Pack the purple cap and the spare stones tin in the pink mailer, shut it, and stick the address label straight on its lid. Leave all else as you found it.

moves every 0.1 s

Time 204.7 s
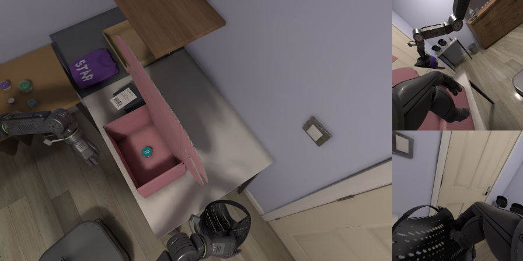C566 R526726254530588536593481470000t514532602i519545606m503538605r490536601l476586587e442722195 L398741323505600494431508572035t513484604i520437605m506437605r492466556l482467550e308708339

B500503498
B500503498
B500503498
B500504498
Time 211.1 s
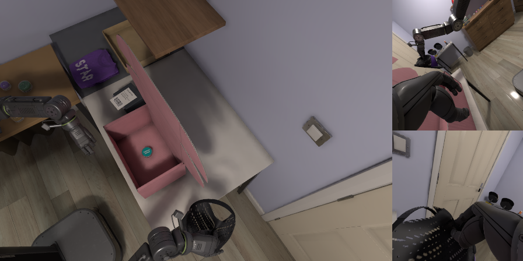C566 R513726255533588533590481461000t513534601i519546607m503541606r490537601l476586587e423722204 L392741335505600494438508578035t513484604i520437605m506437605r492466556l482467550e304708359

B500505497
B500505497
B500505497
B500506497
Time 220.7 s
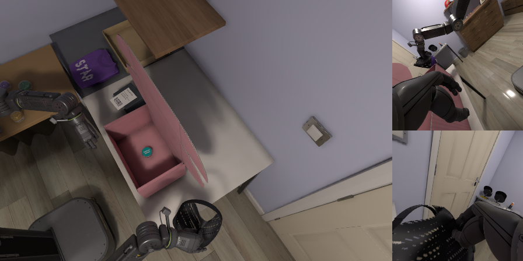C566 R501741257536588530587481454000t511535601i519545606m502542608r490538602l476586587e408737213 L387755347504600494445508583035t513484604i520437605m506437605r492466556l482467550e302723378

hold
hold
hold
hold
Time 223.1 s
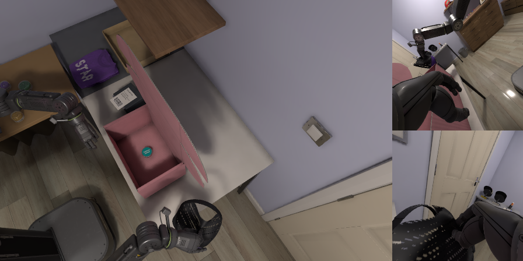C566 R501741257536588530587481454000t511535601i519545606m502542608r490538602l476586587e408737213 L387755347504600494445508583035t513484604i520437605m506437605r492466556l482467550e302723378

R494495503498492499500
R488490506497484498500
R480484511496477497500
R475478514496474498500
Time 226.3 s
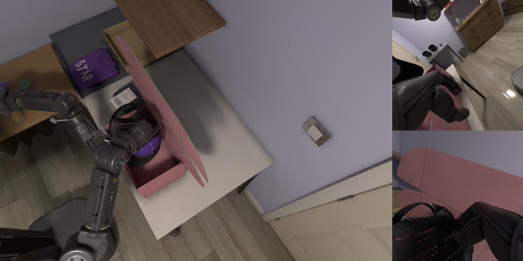C566 R454695336491589544574477563000t513535601i519546607m502541607r490537601l476586587e417699240 L387755347504600494445508583035t513484604i520437605m506437605r492466556l482467550e302723378

hold
R500499498
hold
hold
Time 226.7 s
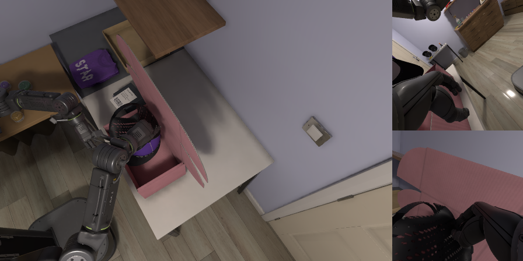C566 R455695336491589544574477563000t513535601i519546607m502541607r490537601l476586587e417699240 L387755347504600494445508583035t513484604i520437605m506437605r492466556l482467550e302723378

hold
hold
hold
hold
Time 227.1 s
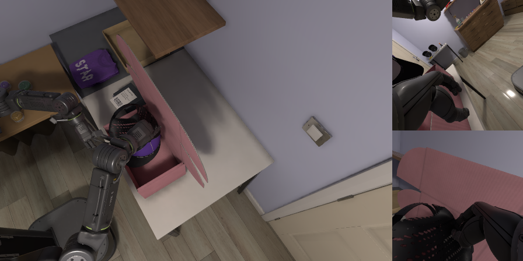C566 R455695336491589544574477563000t513535601i519546607m502541607r490537601l476586587e417699240 L387755347504600494445508583035t513484604i520437605m506437605r492466556l482467550e302723378

R500512497
R502526495
R503538494
R504541494e501521488
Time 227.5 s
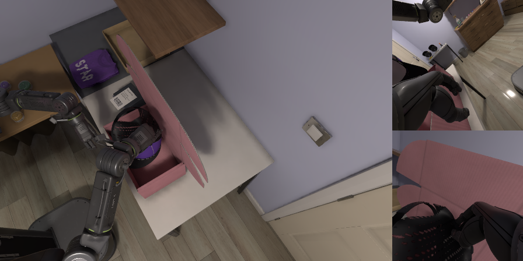C566 R455702335491589544574477562000t513535601i519546607m502541607r490537601l476586587e417704238 L387755347504600493445508583035t513484604i520437605m506437605r492466556l482467550e302723378

R504542494e500521489
R504542493
R504542492
R504542492
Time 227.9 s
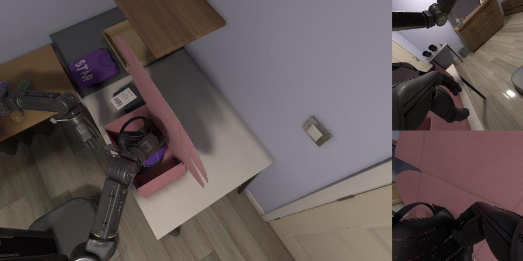C566 R457717333491589544574477563000t513535601i519546607m502541607r490537601l476586587e417711233 L387755347504600494445508583035t513484604i520437605m506437605r492466556l482467550e302723378

R504542492
R504543492
R502543493
R500542497
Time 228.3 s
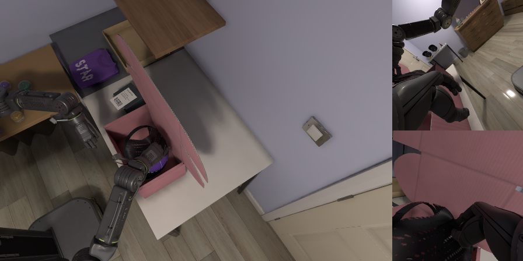C566 R459733331491589544574477563000t513535601i519546607m502541607r490537601l476586587e416719230 L387755347504600494445508583035t513484604i520437605m506437605r492466556l482467550e302723378

R494536507
R488530517
R482524526
R479523529
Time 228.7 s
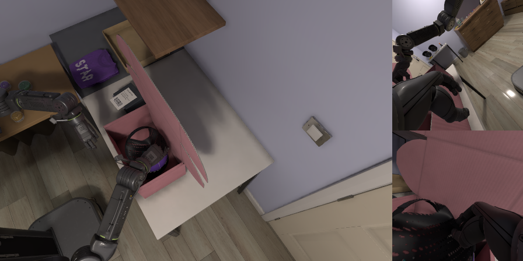C566 R456743335491589544574476563000t513535601i519546607m502541607r490536600l476586587e413725233 L387755347504600494445508583035t513484604i520437605m506437605r492466556l482467550e302723378

R479526530r500500501
R480529529e489508525
R482533527r500499500
R484537524
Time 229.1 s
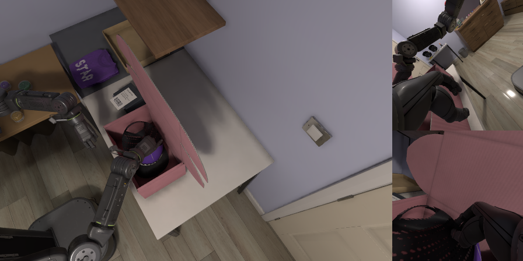C566 R448750347491589544574476563000t514535601i519546607m502540606r490536600l476586587e410727242 L387755347504600493445508583035t513484604i520437605m506437605r492466556l482467550e302723378

R487541521
R485535521m502489493
R485530517
R487526513
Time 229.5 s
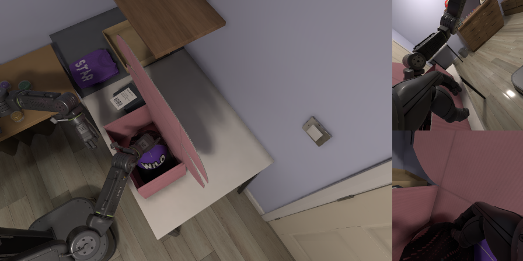C566 R444764354491590543574477563000t514535601i519546607m503540606r490536600l476586587e404731249 L387755347504600494445508583035t513484604i520437605m506437605r492466556l482467550e302723378

R493517507
R497509502
hold
hold
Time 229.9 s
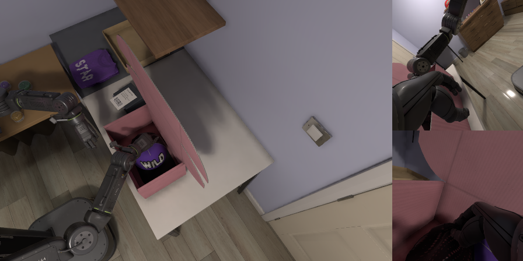C566 R442768357492590543574476563000t514535601i519546607m503540606r490536600l476586587e402733252 L387755347504600493445508583035t513484604i520437605m506437605r492466556l482467550e302723378

hold
hold
hold
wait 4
Rt502521489i496475488m501490494r500501500l500499500 L499496504497492499500t500496500i500504500m500504500
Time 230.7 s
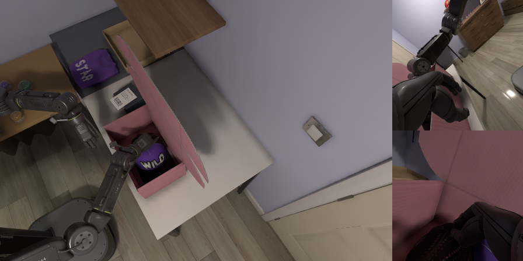C566 R442768356492590543574476563000t514535601i519546607m503540606r490536600l476586587e402733252 L387755347504600493444508583035t513484604i520437605m506437605r492466556l482467550e302723378

R500499498t500507497i498490496m500504499r499512503l500497502 L498493509493484498500t500495500i500505500m500505500
R500498498t499484503i499514500m500523500r498526504l500495502 L497489514490476497500i500505500
Rt498471504i500525500m500532500r498532503l500491504 L497488518488472497500t500496500i500505500m500505500
Rt498469502i499528499m500526500r501526500l500494503 L497488519487470497500t500496500i500505500m500505500
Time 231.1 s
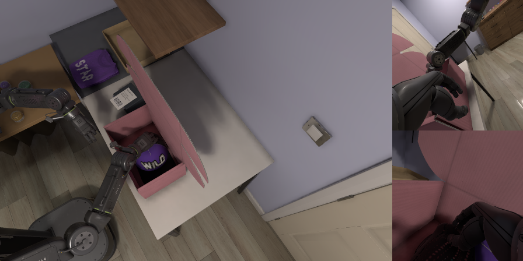C566 R442768356491590544574477563034t514517605i518562607m503564607r488564604l476579590e402733251 L387752352510598483424519562023t513479604i520443605m506443605r492466556l482467550e294722379

R500497498t499474499i499523497m500513499r501515498l501496502 L498488520486469497500t500496500i500505500m500505500
R500497498t499482497i499509498m500507499r501508498 L498488520486469496500t500496500i500505500m500505500
R500495498i500502499 L499489520485469496500t500496500i500505500m500505500
R501482495501501500500r500501500 L500491521485469496500t500496500i500505500m500505500
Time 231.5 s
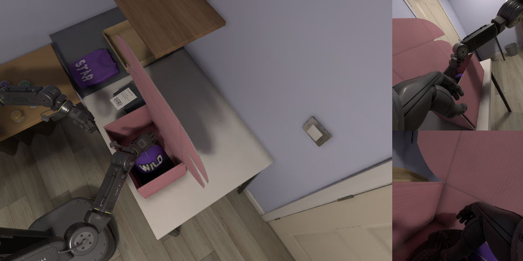C566 R442767356491589544574477563066t514496603i517575605m503574606r490575602l477577591e402733251 L387748359523593472408530525012t513474604i520450606m506449605r492466556l482467550e283721380

R502467490503503501500t498498500i501498501 L502493520485469496500t499496500i500506500m500505500
R508459473507508502500t498501501 L504494520484470496500t499496500i500506500m500505500e483495500
R513459457511512504500t498504501 L506496519484470495500t500495500i500506500m500505500e488496500
R517465443515516505500t499505500e511515444 L509500519483470494500t500495500m500505500
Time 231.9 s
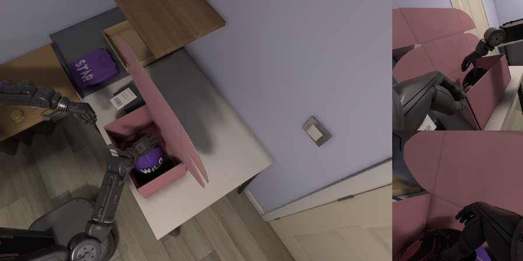C566 R445754347494585553581474552064t512498604i518574606m503575606r490575602l477577591e406734242 L389746367539586466408535484001t513469605i520456606m506455605r492466556l482467550e276719380

R519470438516517506500t499505500 L511503519483471494500t500495500i500503499
R519475435516518506500t499505500 L514506520482471493500t500495500
R520478434516518506500 L516508520482471493500t500498499i500502499m500502499
R520483433516519507500t499502500 L518511519482471492500t501491496i499505498m499505497r500500498l500500498
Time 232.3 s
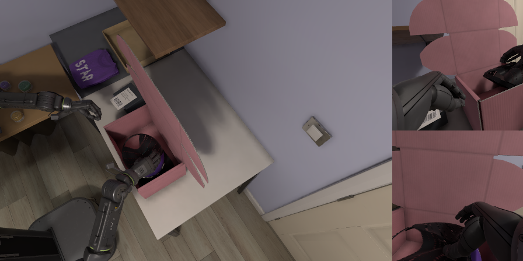C566 R452745326502573569592472528057t513505604i518574606m503575606r490575602l477577591e406740222 L395748374557574465423534447000t513466605i520458605m506458605r492466556l482467550e276724378

R520486432517519507500t499501500 L518513518482472491500t501490496m499506497r500500497l501500498
R519491431517519507500e483514449 L519515518482472490500t500496499i499502500m500502499l501500498
R519494431517519507500 L518516517482472490500r500500497l501500498
R518497434516518507500 L517517516482472490500l500500498
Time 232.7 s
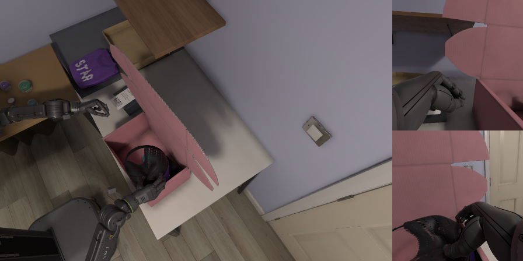C566 R459741302513558580597477501057t513504604i518574606m503575606r490575602l477577591e400745204 L402752380575559471448526419000t513466604i520459605m506459605r492466553l483467548e281742368

R517499438515517507500 L516517514484474490500
R514500448512514506500 L512516511487478492500m499502499r500499499l500499499
R510500461509511504500t498501501 L509512507490483494500r500499499
R506500477505507502500 L505508504494489497500
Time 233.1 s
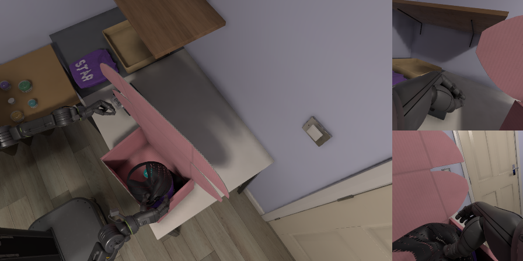C566 R464740287522548585597484483058t513504604i518574606m503575606r490575602l477577591e393748193 L406756384585549481470517406000t512466604i520459605m505459605r492466551l482466546e290756354

hold
R500500497
R499500499500500500500
hold
R499499499
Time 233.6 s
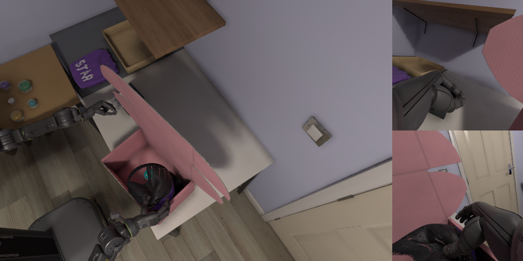C566 R464741284524547585597486480058t512503605i518574606m503575606r490575602l477577591e392749191 L407757385587547484474515404000t512465604i520459605m505459605r492466551l482466546e292759351

Rt499503500
hold
Rt499503499
hold
hold
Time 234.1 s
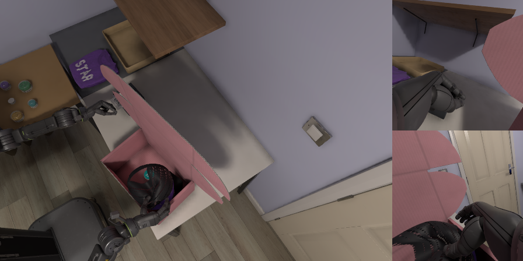C566 R464740284524547585597486480057t512505604i518574606m503575606r490575602l477577591e392749191 L407757385587547484474515404000t512465604i520459605m505459605r492466551l482466546e292759351

hold
Rt500502500
Rt500501500
hold
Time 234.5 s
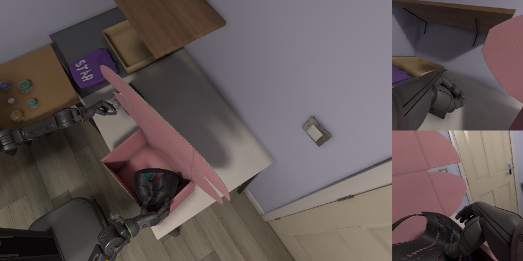C566 R464740284524547585597486480055t512506604i518574606m503575606r490575602l477577591e392749191 L407757385587548484474515405000t512465604i520459605m505459605r492466551l482466546e292759351

Rt500499500
hold
hold
hold
Rt500499501
hold
hold
Rt500499500
hold
hold
hold
hold
Rt500501500
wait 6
Rt500500499
hold
Rt500500499
hold
hold
hold
hold
Rt499500501
hold
hold
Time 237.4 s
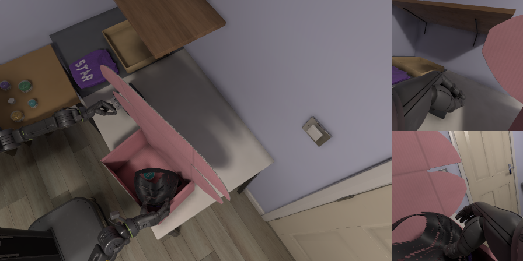C566 R464740284524547585597486480058t513504605i518574606m503575606r490575602l477577591e392749191 L407757385587548484474515405000t512465604i520459605m505459605r492466551l482466546e292759351

hold
hold
hold
hold
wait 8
